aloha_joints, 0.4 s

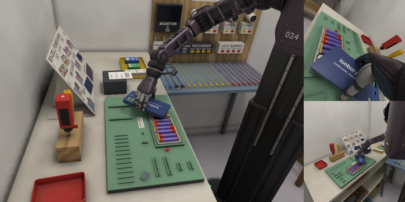R joints -39 53 13 95 80 -31 -40, 297 -414 68, 2 -2 -100, 95 32 1, 81, tips 13 -13 103, 18 90 104, 3 88 105, -10 88 102, -24 84 88. Torso joints 870. Base. Camera 871 126 603, -62 -56 -55, -70 71 7
[-0.673, 0.926, 0.220, 1.661, 1.394, -0.539, -0.698, 1.00, 0.013, -0.013, 0.103, 0.018, 0.090, 0.104, 0.003, 0.088, 0.105, -0.010, 0.088, 0.102, -0.024, 0.084, 0.088, 0.870, 0.000, 0.000, 0.000]

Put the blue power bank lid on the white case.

[-0.501, 0.371, 0.310, 1.983, 0.356, -0.904, 0.159, 0.92, 0.012, -0.008, 0.105, 0.018, 0.087, 0.105, 0.003, 0.086, 0.105, -0.010, 0.087, 0.102, -0.024, 0.084, 0.088, 0.871, 0.000, 0.000, 0.000]
